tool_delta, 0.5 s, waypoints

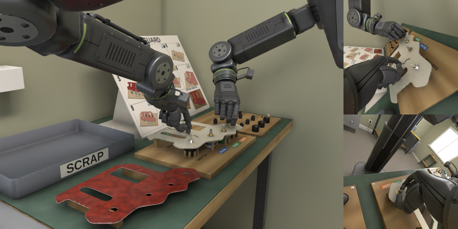R 157 242 774, -1 100 -7, -1 -7 -100, 3, tips 15 29 90, 15 52 90, 5 37 56, -8 33 51, -17 33 46. L 5 237 675, -9 99 11, -52 5 -85, 0, tips 27 -66 80, 24 -92 102, 5 -33 54, -8 -32 50, -19 -32 46. Base. Camera 273, 0 26 96, 100 -1 0

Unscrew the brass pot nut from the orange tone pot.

R500500500500495574503t500498500i500501500m500500501r499500501l500500502 L501504512494499501501t500500500i499521505m500500500r500500500l500500500 B501500500
